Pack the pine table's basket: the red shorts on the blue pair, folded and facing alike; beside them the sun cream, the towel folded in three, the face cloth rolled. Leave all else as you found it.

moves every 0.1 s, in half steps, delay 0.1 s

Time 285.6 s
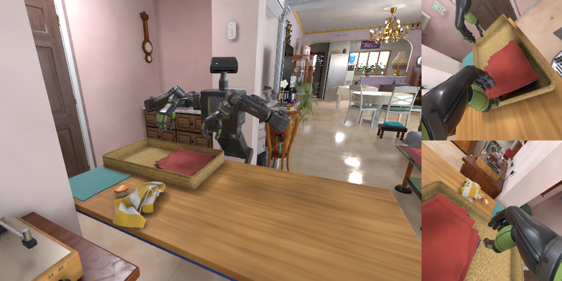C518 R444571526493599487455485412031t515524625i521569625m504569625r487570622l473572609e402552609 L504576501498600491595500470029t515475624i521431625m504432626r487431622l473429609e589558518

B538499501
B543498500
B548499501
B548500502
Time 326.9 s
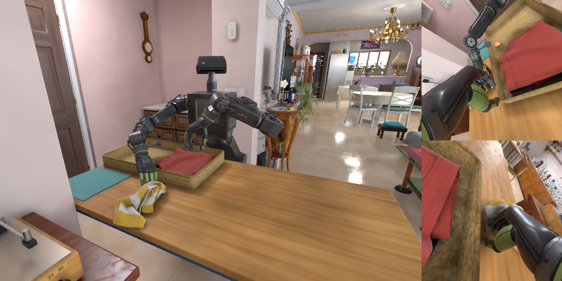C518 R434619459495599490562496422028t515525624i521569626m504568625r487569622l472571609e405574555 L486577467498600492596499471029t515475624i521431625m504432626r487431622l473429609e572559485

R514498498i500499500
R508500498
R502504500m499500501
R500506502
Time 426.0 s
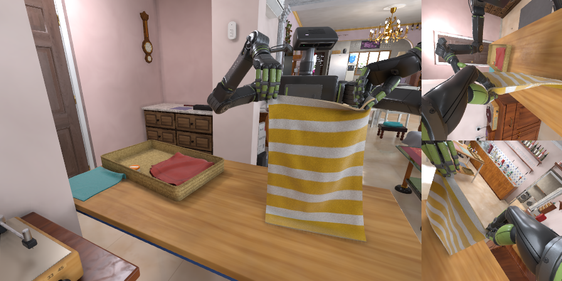C518 R551517418501598479507479403000t515541625i522552626m505549625r488547621l472549609e513531489 L605521391444579475546505412000t514461626i521450626m508450627r487453622l473451610e687527414

R510526528504486498500 L512524526504498492500
R510524528504486498500 L512524526504498492500
R510524530504488498500 L512522526504498494500
R512526530502488500500 L512522526504498494500
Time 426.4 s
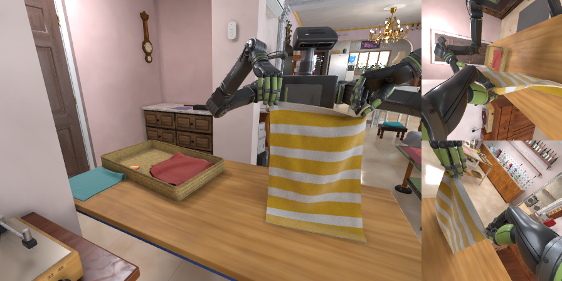C518 R554523423505598482516481403000t515541624i522552626m505549625r488547621l472549609e511536491 L608527396447582476547505412000t514461626i521450626m508450627r487453622l473451610e691530416

R512526530502486500500 L512524526504498492500
R510526528504486498500 L514524526504498492500e524502510
R510526528504488498500 L514522524504498494500e522504510
R510526528504488500500 L512524524504498494500e516508508
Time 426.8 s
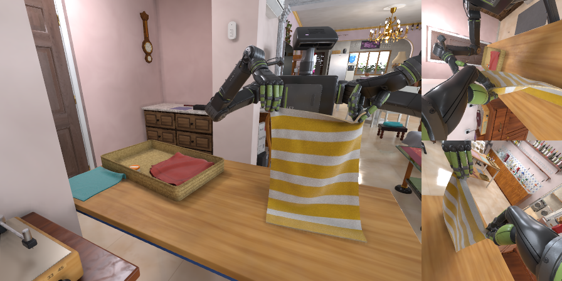C518 R557529429507598484525483405000t515541624i522552626m505549625r488547621l472549609e510541495 L610533401451584477549505413000t514461626i521450626m508450627r487453622l473451610e696532418

R510526530504488500500 L512524524504498494500
R510526530504486498500 L514524524504498494500
R510526530504486498500 L514524524504498492500
R510524528504488500500 L512522524
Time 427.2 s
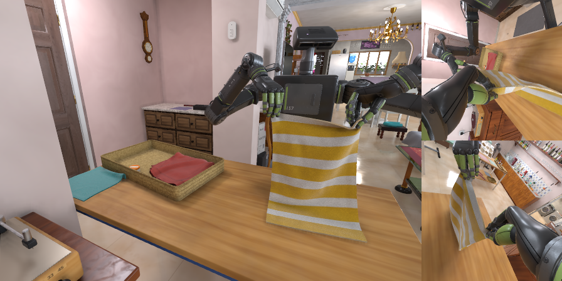C518 R560536434510599487534485407000t515542624i522552626m505549625r488547621l472549609e509546498 L613538406455587479550505414000t514461626i521450626m508450627r487453622l473451610e701534420

R506514518502492500500 L508512516502500496500
hold
hold
R496498504
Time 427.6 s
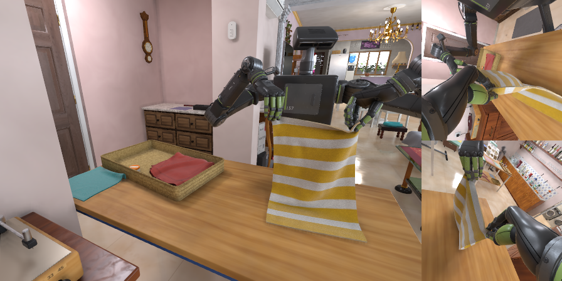C518 R561538437510599489538486409000t515542624i522552626m505549625r488547621l472549609e509549500 L614541408457588480550505414000t514461626i521450626m508450627r487453622l473451610e703535421

L502498500500498498500
hold
hold
hold
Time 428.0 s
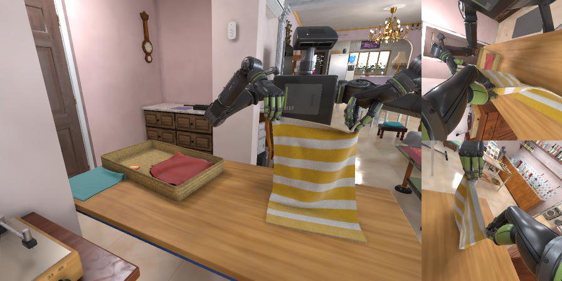C518 R561538437510599489538486409000t515542624i522553626m505549625r488547621l472549609e509549500 L614541408457588480551505414000t514461626i521450626m508450627r487453622l473451610e703535421

hold
hold
hold
hold
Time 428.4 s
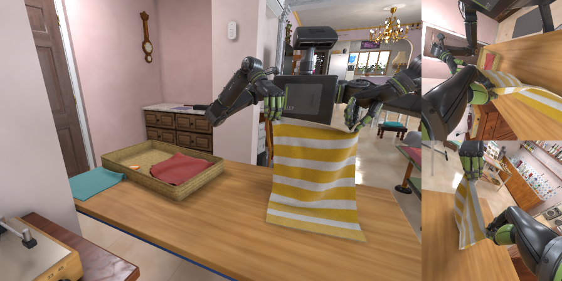C518 R561538437510599489538486409000t515542624i522553626m505549625r488547621l472549609e509549500 L614541408457588480551505414000t514461626i521450626m508450627r487453622l473451610e703535421

hold
hold
hold
hold
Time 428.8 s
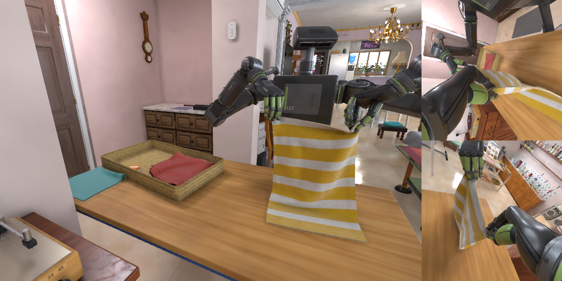C518 R561538437510599489538486409000t515542624i522553626m505549625r488547621l472549609e509549500 L614541408457588480551505414000t514461626i521450626m508450627r487453622l473451610e703535421

hold
hold
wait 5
R502510512502498500500 L506508512502498496500
R506520518504494500500 L510518524504496494500
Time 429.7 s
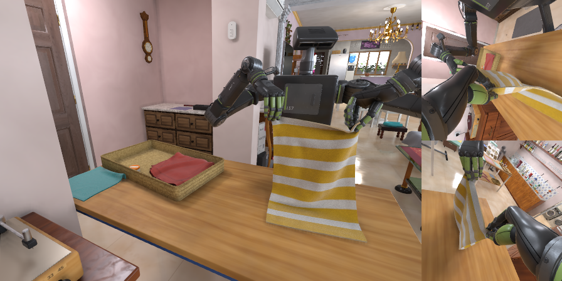C518 R561539437510599489538486409000t515542624i522553626m505549625r488547621l472549609e509549500 L614541408457588480551505414000t514461626i521450626m508450627r487453622l473451610e703535421

R508524522504494500500 L514524530504494492500
R510524524502494500500 L514524530506494492500
R510526522504492498500 L514524530506494492500
R508526522504492498500 L512524530506494492500
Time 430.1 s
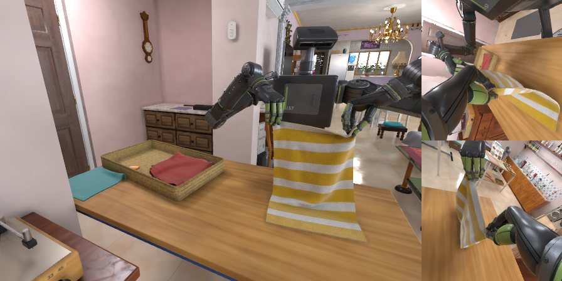C518 R563544441511599492542488410000t515542624i522552626m505549625r488547621l472549609e508553503 L617547414462591482554506416000t514461626i521450626m508450627r487453622l473451610e707536424

R506524520504494500500 L512524528506494492500
R508524520504494500500 L512524528506496492500
R510526522504492500500 L514524530504496492500
R510526522504492500500 L514524530504494492500
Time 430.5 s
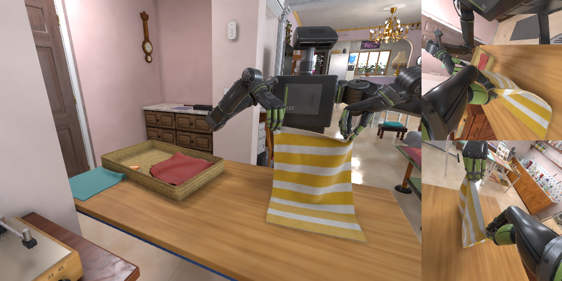C518 R566550444513599495546490412000t515542624i522552626m505549625r488547621l472549609e509556506 L620553420468593484557506418000t514461626i521450626m508450627r487453622l473451610e711537426

R510524522504492498500 L512524530506494492500
R508524522504494498500 L512524530506494492500
R508524522504494500500 L512524530506494492500
R508526522504492500500 L512524528506494492500
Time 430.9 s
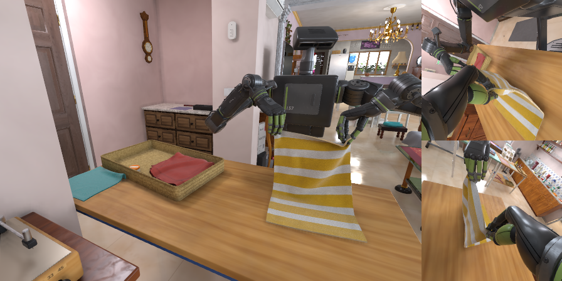C518 R568556448514599499550492414000t515542624i522552626m505549625r488547621l472549609e509560509 L623559427473595486561505421000t514461626i521450626m508450627r487453622l473451610e715537429

R510526520504492500500 L512524528506494492500e518492512
R510526520504494500500 L514526530506496492500
R510524520504494498500 L514524530506496492500
R510526522504492498500 L512524528506494492500
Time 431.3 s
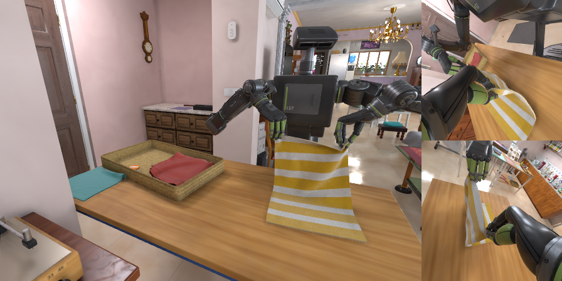C518 R570562452514599502554494416000t515542624i522552626m505549625r488547621l472549609e509563512 L626565433479597489563505423000t514461626i521450626m508450627r487453622l473451610e719536432

R508528522504494498500 L510526526506494490500
R506530524504496498500 L508530524506494488500
R504530524506496498500 L506530522506492490500
R504530524506496498500 L506530522506492490500
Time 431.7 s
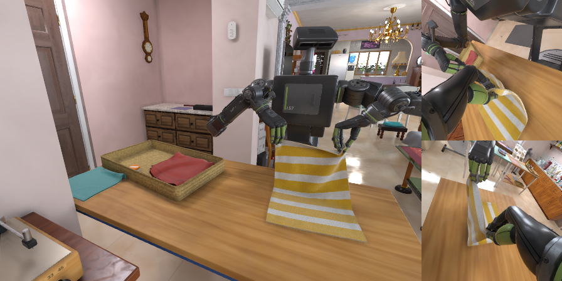C518 R572568457516599506557496418000t515542624i522552626m505549625r488547621l472549609e510567517 L628571438486599492567504426000t514461626i521450626m508450627r487453622l473451610e720536433

R506530524506498498500 L506530522506494488500
R506530524506498498500 L506530522506494488500
R506530522506496496500 L508530522506492488500
R506532524506496496500 L508532522506492490500
